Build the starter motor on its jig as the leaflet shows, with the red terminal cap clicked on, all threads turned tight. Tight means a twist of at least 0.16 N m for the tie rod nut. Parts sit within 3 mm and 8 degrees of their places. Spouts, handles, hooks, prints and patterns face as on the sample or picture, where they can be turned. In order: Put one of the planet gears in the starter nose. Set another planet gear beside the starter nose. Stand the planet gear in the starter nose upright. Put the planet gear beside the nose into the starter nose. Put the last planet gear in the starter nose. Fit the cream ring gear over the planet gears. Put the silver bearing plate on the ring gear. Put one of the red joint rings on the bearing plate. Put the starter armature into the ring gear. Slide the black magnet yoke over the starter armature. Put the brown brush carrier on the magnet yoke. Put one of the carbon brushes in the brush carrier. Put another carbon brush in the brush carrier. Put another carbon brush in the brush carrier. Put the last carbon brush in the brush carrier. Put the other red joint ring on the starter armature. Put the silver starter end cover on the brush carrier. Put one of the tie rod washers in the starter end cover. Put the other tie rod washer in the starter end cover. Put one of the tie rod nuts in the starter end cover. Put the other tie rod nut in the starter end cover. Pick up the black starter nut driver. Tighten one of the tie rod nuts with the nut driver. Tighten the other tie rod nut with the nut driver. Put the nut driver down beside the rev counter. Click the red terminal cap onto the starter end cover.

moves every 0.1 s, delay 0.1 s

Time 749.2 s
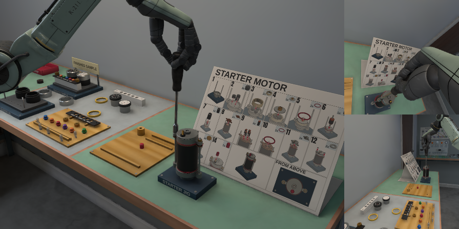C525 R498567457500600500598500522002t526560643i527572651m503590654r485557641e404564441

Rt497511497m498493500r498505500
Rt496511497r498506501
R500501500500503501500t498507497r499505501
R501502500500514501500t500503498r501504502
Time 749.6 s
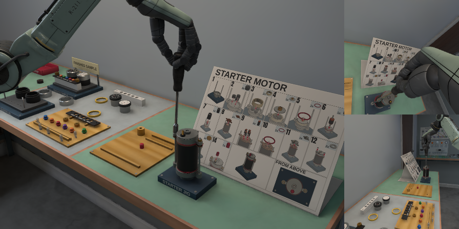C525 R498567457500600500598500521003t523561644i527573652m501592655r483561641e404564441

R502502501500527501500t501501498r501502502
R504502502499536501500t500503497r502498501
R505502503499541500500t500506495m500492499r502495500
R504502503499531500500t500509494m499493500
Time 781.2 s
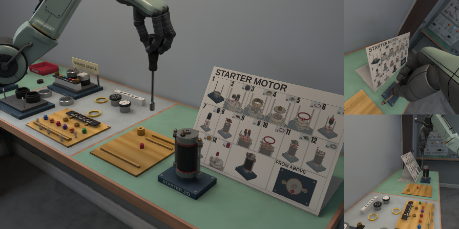C525 R485563480504599510592500461017t520546648i527578651m505587650r485563643e397566458

R490512543505500498500t498502500i500493499r499500502
R491511542506500498500t498506498i500492498r500501501
R491512542506500498500t499509497
R491512542506500498500t499511496r501502499
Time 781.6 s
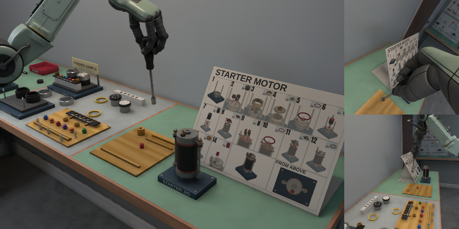C525 R481568502508598518592500461016t519545649i527573650m505586650r484563644e390568465

R490512542506501498500
R490512542506501498500
R491513542505500497500
R492514540505500497500
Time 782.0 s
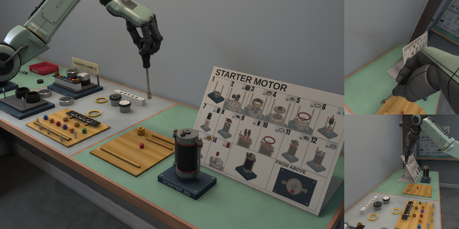C525 R477573519511596525592500460014t519546648i528573650m505587650r484564643e386568468

R493516538506500498500
R495517535505500498500
R496518532505500498500
R496519530505500498500
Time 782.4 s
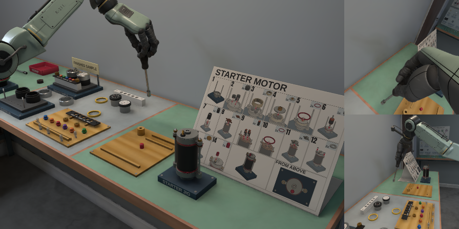C525 R474581538515593533592500460014t519546648i528573650m505587650r484564643e382568473

R497520529505501498500
R497521529505501498500
R497521528505500498500
R497521527504500498500
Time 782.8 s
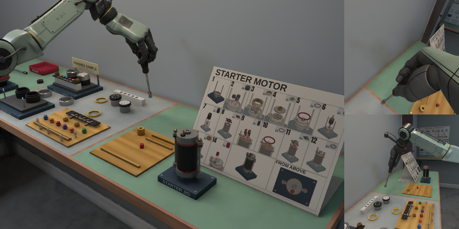C525 R473591552517590539591500459014t519546648i528573650m505587650r484564643e380568476

R499518522503500498500
R499515515502500499500
R500514509
R500513506501500500500
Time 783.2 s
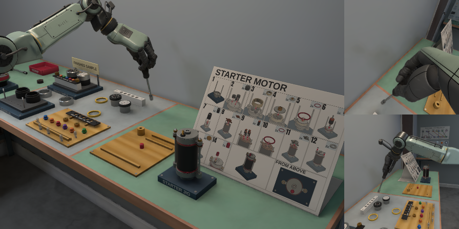C525 R472598560519589542591500459014t519546648i528573650m505587650r484564643e380567478

R500510504
hold
hold
hold
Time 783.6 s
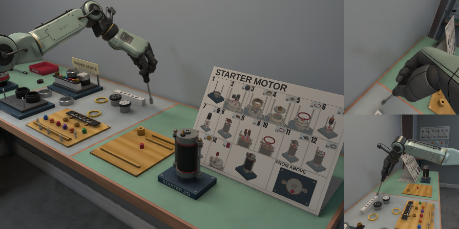C525 R472602562519588543591501459014t519546648i528573650m505587650r484564643e380566479

hold
hold
R502503500
R504505501
R505505502
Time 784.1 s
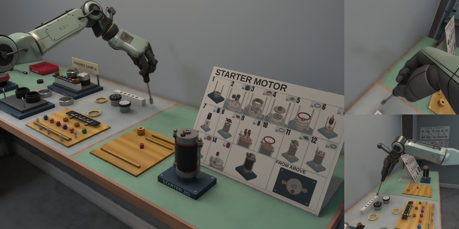C525 R472603562519588543591501459014t519546648i528573650m505587650r484564643e380566479

R504505501
R502505500
R500504500
R500502500
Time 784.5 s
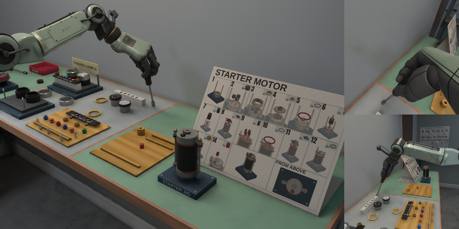C525 R474605563519589543591501459014t519546648i528573650m505587650r484564643e381566480

hold
hold
Rt501497500i500505500m500500499r500499501
Rt502495500i499505500
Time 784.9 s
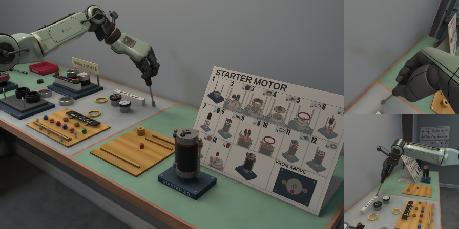C525 R474606563519588543591500459015t520546648i528573650m505587650r484564643e381566480

Rt502495500i498505500r500498501
Ri498505499
R500500500t499501500i499505499m501498500r499501501
Rt499503500i500505499m501497500r499504500
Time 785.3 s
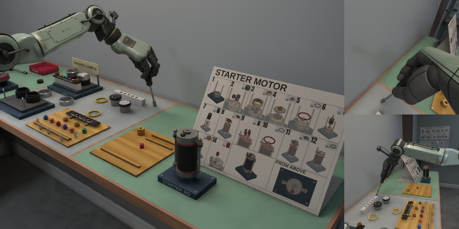C525 R474606563519588543591501459023t522541648i526580649m505588649r484561644e381566480

Ri502506500m501496500r499505500
Rt499502500i502508501m500498501r500503499
Rt499504500i501504501r501500500
Rt498505499m499500500r501498500
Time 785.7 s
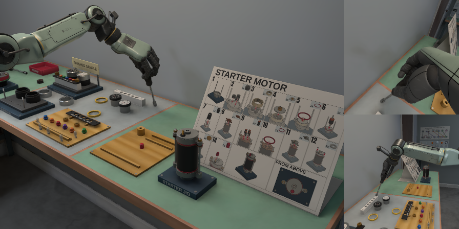C525 R474606563519588543591500459025t520543649i528588649m506586650r483565643e381566480

Rt499506499m498501499
Rt499506498m498501498r500498499
R499501499r500497499
R496503495499500500500m501499498r500496499
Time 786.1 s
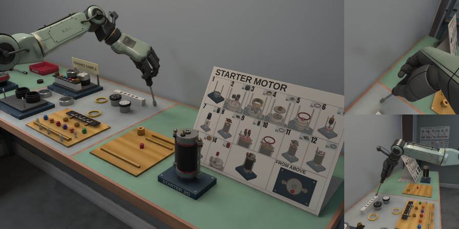C525 R474606563519588543591500459022t521548648i527588650m503588649r484564644e381566480

R492507491
R490510488498500501500
R490512487497500501500
R491513487497500501500
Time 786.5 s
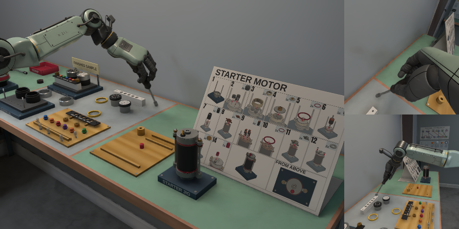C525 R470610558518590540591500459021t521549648i527588650m504589649r484562644e378568476

R492516486497500502500
R493517486497500502500t499495501m501496502r501502500
R494518486496500502500t499492502m501495502r501503500
R495518488t498490502r501504500
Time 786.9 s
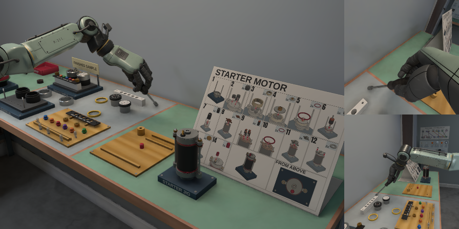C525 R467617551516592536591500459025t520544649i527588650m505588650r485563643e375571472

R495518489498500501500t498492501m501494500r500504500
R495519489498500501500t500501500
R495518490498500501500t501505499m500499499r499499500
R496519490498500501500t502508498m499503499r499496500
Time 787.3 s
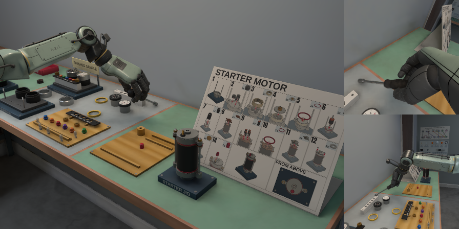C525 R464626547515593533591500459027t519540650i527588650m506584650r484567644e373573469

R497519491t502512497m497505498r499495500
R497516493499500500500t502514496m497505498r500494500
R497514495t500513497m498505499r501493499
R498508497t499511497i500497500m501500501r502492497
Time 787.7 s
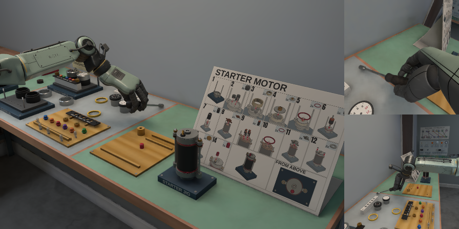C525 R463632544514594532591500459023t522547648i528590650m503589648r483565646e372573467

Rt497509498i501494500m502498502r502493496
Rt495506497i500492499m502497501r502496497
R500501500499501501500
hold
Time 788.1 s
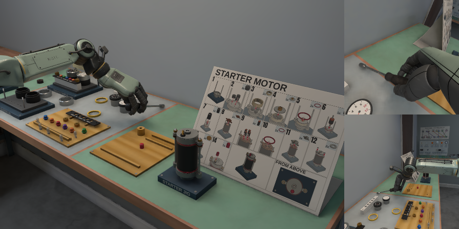C525 R463634543514594532591500459023t521546648i528588650m505588650r484564645e372574467

hold
R499506498
R498511497
R498513497
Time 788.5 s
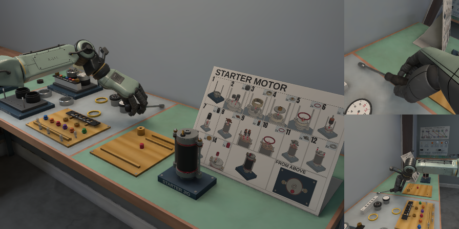C525 R463635543514594532591500458024t521545648i528588650m505588650r484564645e372574467

R499511498
R500510498500500500500
R500509498
R499508499
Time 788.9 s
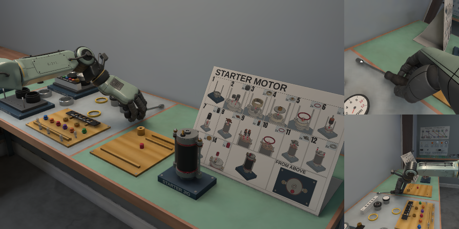C525 R462640542515593533591500458024t521545648i528588649m505588650r484565645e371574466

R499507499t499500500i499500500m500499500r500497498
Rt499499501i499499501
R500502500t498500501i498499501r500496497
R501500500500500500500t498502500i499497500r500496497
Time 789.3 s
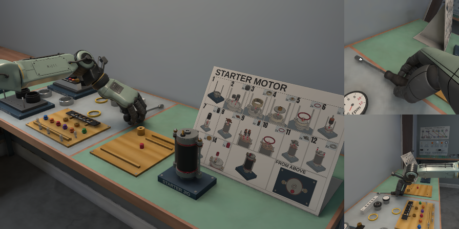C525 R462643541515594532591500458026t520542649i527589650m505587650r484564644e371574466

Rt499505499i499496500r501496497
R500499500t500507498i501496499
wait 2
Rt501502499i501500500r500501502
R500499501t501503498i501500499
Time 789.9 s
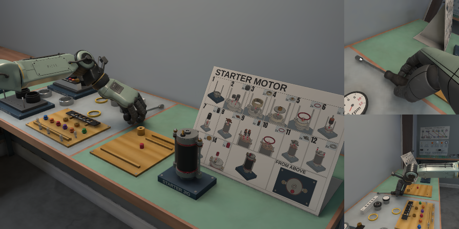C525 R462642541515593532591500458025t520544649i527588650m505587650r484563642e371574466

Rt501504497r499500502
Rt500505497i500498499
Ri499496499
Rt499505500i498494500r501500499
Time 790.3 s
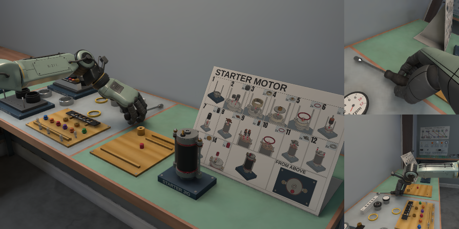C525 R462642542515593532591500458024t521545647i528590649m505587650r484563645e371574466

Rt500501499i497496501m500503500r501505500
Rt502500499i497495501r501505500
Rt503499498i498496500r502505500
Rt504499499i501497500r502505499
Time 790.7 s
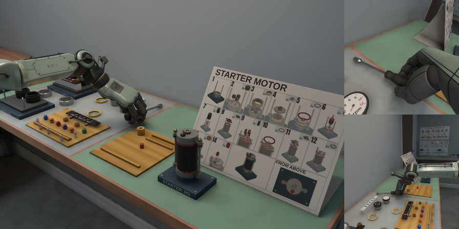C525 R462642542515593532591500458026t520544647i525588651m505589650r485568644e371574466

Ri503500499r502505499
Rt502501500i504504499r500505499
Rt500502501i504505499r499507501
Rt497501501i499501500r498509502
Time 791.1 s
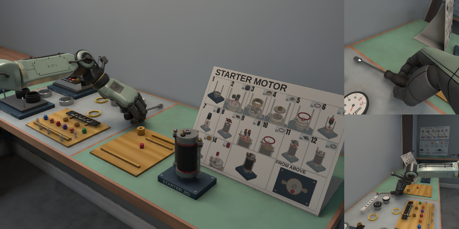C525 R462642542515593532591500458028t524543646i528590650m505590650r486574643e371574466

Rr497509502
Rt498500500r497509501
Rr498508501
Rr500505500
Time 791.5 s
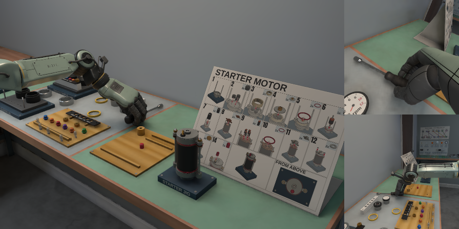C525 R462642542515593532591500458028t521543647i527590650m505590650r483584645e371574466

Rt500499500r501501500
hold
hold
Rr500499500
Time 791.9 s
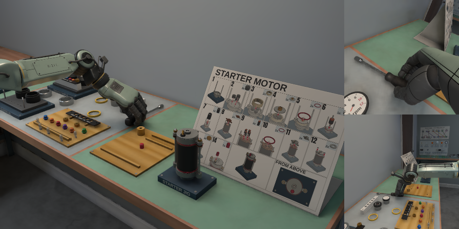C525 R462642542515593532591500458028t521543647i527590650m505590650r484588646e371574466

hold
Rt499485501i500495500m500495500r500498500
Rt499481501i500498500m500499500r500501500
Rt499482501i500502500m500502500r500505500
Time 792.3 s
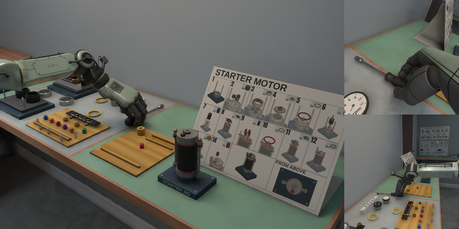C525 R462642542515593532591500458034t520535648i527588650m505587650r484587646e371574466

Rr500505500
hold
hold
hold
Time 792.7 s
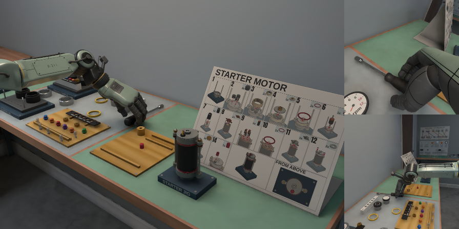C525 R462642542515593532591500458050t519522649i527591650m505591650r484592646e371574466

hold
R501493499500499500500
R501485498499498501500
R502479496497497501500
R503476493494495502500
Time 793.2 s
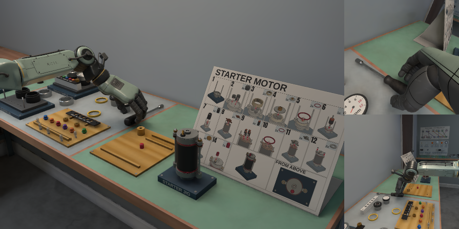C525 R463636541513594531592500461050t519522649i527591650m505591650r484592646e371574465

R504471491492493503500
R505469490490491503500
R504475491491492502500
R503483494494494501500
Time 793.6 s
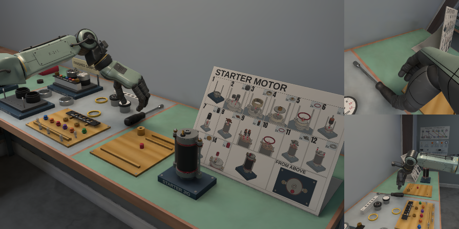C525 R464625536507598519596499472050t519522649i527591650m505591650r484592646e373574465

R502491497
hold
hold
hold
hold
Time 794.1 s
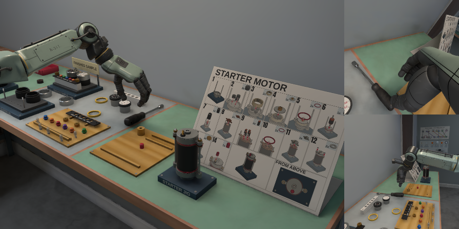C525 R465622535506598517597499475050t519522649i527591650m505591650r484592646e373574465

hold
Rt500496501i499505501m500495498r500499499
Rt500486502i497515502m500480486r501483493
Rt501478501i495527500m502465463r502462471
Rt500472498i494526498m502470451r503460448
Rm502484462r503478451
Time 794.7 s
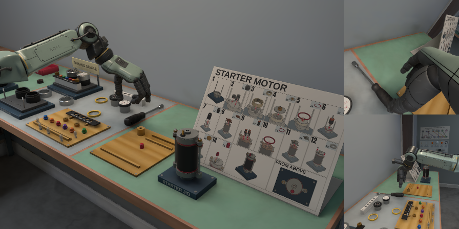C525 R465622535506598517597499474069t520499650i522618651m507556612r486553614e373574465

Rt500488498i498507498m501497482r501494470
Rm501499493r500501487
Rm500500494r500500493
R500500499t500505501i500498501
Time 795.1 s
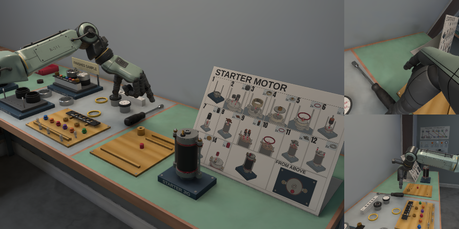C525 R464622535506598517597499474082t520488648i520625649m508552593r487548583e373574465

R502501492499498500500t500509501i500495501r500500498
R504501483498496501500t500511501i500491502
R507502472497494501500t500511500i500492500
R510504463496492501500t500511500i500494499
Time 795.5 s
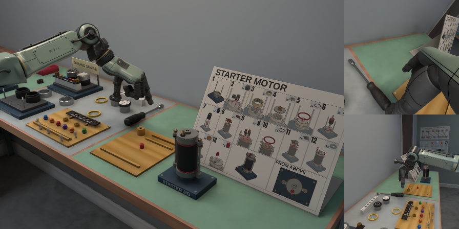C525 R466623530505599515598499479066t520498649i520613652m508552589r487548580e373575463

R511507458495491501500t499511500i499496498
R512509456495490500500t500509497i500495499
R511512455495490500500t500510490i499493500
R509514456494491500500t502510484i500491496
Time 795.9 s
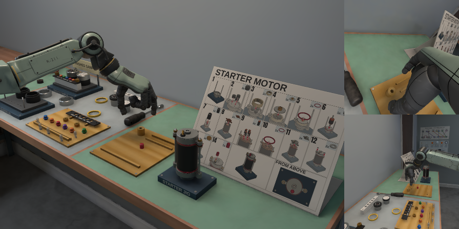C525 R471627509501600508600499495046t520514645i520606650m508552589r487548580e369577452

R509514459495491499500t502508485i500490490
R507514463495492499500t502506489i502490484
R505511472496494500500t501507495i502491485
R503507482498496500500t500509498i502491491
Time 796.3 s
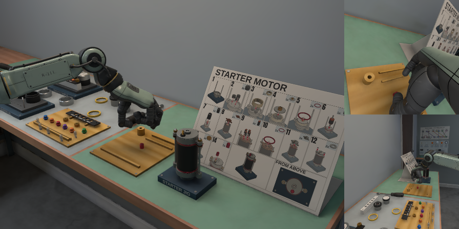C525 R474632494501600501600499506030t522523630i521592636m508552589r487548580e367578448

R502503491t500510499i502491496
Rt500506499i501490499
Rt500502500i500495500
Rt500499500i500495500
